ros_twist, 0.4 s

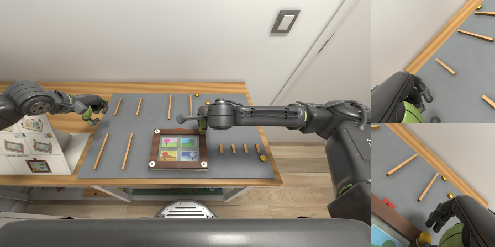R 428 -69 89, -1 -1 -100, 100 6 -1, 23, tips 15 27 124, 24 65 125, 6 66 125, -10 43 56, -22 42 51. L 439 327 135, -1 0 -100, -97 25 1, 14, tips 17 -26 106, 17 -67 108, 6 -44 74, -10 -40 66, -21 -39 60. Base. Head 0 54. Camera 96 2 570, 59 0 -81, 0 -100 0

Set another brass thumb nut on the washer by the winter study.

right_twist: {linear: {x: 0.182, y: -0.044, z: 0.008}, angular: {x: 0.00, y: 0.01, z: 0.17}}
right_gripper: {position: 0.035}
right_thumb: {thumb_x: 0.000, thumb_y: -0.014, thumb_z: 0.000}
right_index: {index_x: 0.000, index_y: 0.015, index_z: 0.000}
right_middle: {middle_x: 0.000, middle_y: 0.016, middle_z: 0.000}
right_ring: {ring_x: 0.000, ring_y: -0.007, ring_z: 0.019}
right_little: {little_x: -0.001, little_y: -0.003, little_z: 0.013}
left_twist: {linear: {x: 0.000, y: 0.000, z: 0.000}, angular: {x: 0.00, y: 0.00, z: 0.00}}
left_gripper: {position: 0.014}
left_thumb: {thumb_x: 0.000, thumb_y: 0.000, thumb_z: 0.000}
left_index: {index_x: 0.000, index_y: 0.000, index_z: 0.000}
left_middle: {middle_x: 0.000, middle_y: 0.000, middle_z: 0.000}
left_ring: {ring_x: 0.000, ring_y: 0.000, ring_z: 0.000}
left_little: {little_x: 0.000, little_y: 0.000, little_z: 0.000}
cmd_vel: {linear: {x: 0.000, y: 0.000}, angular: {z: 0.000}}
head: {pan: 0.00, tilt: 0.00}
